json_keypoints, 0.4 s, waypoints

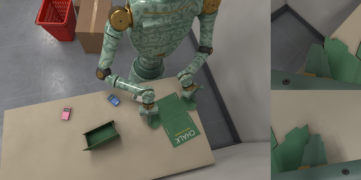R 550 -192 22, 70 -10 -71, -15 -99 -1, 0. L 488 145 21, 61 35 -71, 50 -87 0, 0. Base. Camera 668 -327 1010, -34 10 -94, 25 97 1
{"right": {"points": [466.4, -179.6, 107.6, 551.6, -181.8, 22.6, 548.5, -201.5, 22.3]}, "left": {"points": [415.7, 102.5, 106.4, 493.4, 135.9, 20.7, 483.5, 153.2, 20.8]}, "base": [0.0, 0.0, 0.000]}

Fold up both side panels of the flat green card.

{"right": {"points": [463.3, -170.2, 147.3, 548.5, -161.9, 62.6, 547.7, -181.9, 62.2]}, "left": {"points": [417.3, 87.6, 146.9, 497.9, 112.5, 60.9, 489.7, 130.8, 60.9]}, "base": [0.0, 0.1, 0.000]}
